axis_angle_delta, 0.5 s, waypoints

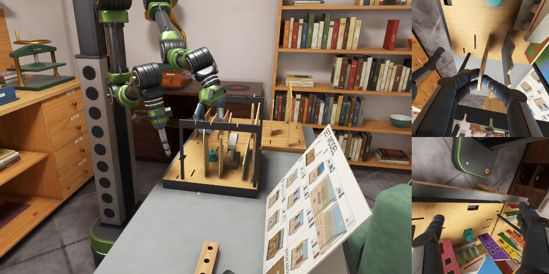R 315 -379 126, -1 56 -83, -35 77 53, 126, tips 0 -75 145, 12 74 146, -12 74 146. L 469 -422 170, -12 -41 -91, 99 -4 -12, 0, tips 0 8 144, 12 -6 146, -12 -6 146. Base. Camera 670 -1340 529, -20 91 -38, 98 21 0

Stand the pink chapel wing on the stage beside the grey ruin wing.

right position: 0.0 0.0 0.0; index: 0.0 0.0 0.0; middle: 0.0 0.0 0.0
left position: 0.1 0.0 -1.2; rotation: -0.36 0.60 -0.71 0.7; thumb: 0.0 -2.2 -1.2; index: 0.0 2.5 -1.5; middle: 0.0 2.1 -1.2
base: 0.0 0.0 0.0
